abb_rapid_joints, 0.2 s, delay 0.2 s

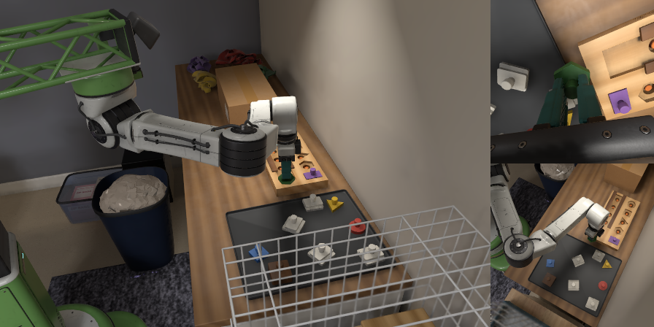R joints 65 92 -103 122 84 -78 89, 780 -104 117, 0 0 -100, 52 86 0, 18. Torso joints 405. Base. Camera 213 -927 852, 38 73 -57, 86 -50 -7
MoveAbsJ [64.7,91.8,-103.1,122.0,84.3,-78.2,88.9], vmax, fine, tool0;
g_MoveTo 18.3;
Set_torso [405.3];
Set_base [0.0,0.0,0.0];

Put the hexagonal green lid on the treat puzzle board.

MoveAbsJ [49.5,90.3,-101.1,104.3,87.3,-79.3,92.2], vmax, fine, tool0;
g_MoveTo 0.4;
Set_torso [406.9];
